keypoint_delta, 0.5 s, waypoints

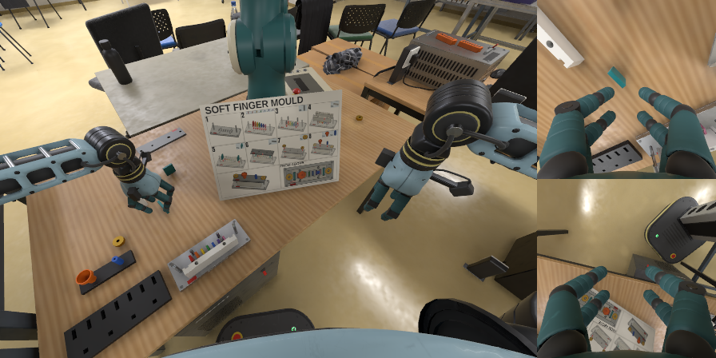R 248 385 236, 0 100 0, -59 0 -81, 48, tips 19 -32 131, 19 32 131, -19 32 131, -19 -32 131. L -315 512 303, 2 100 0, 100 -1 10, 30, tips 19 23 131, 19 -23 131, -19 -23 131, -19 23 131. Base. Camera 593, 0 79 61, 100 0 0

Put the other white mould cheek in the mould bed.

R500500500502500504497500496t500501500i500500500m500500500r500500500 L382508572486502535505500471i500501500m500500500r500500500
